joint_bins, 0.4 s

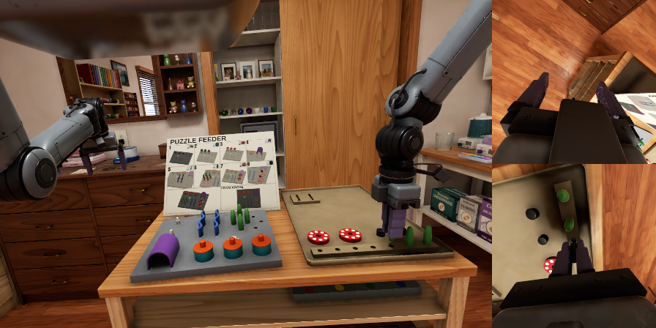R joints 54 91 -116 116 -31 -22 18, 176 -463 57, 0 0 -100, -100 9 0, 15. L joints 12 5 4 101 5 -97 8, 543 326 193, 28 8 -96, 30 -95 1, 94. Torso joints 638. Base. Camera -300 -103 361, 97 -6 -23, -8 -99 -8

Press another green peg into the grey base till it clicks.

142 128 154 159 79 116 165 23 128 128 128 128 128 128 128 255 128 128 128 128
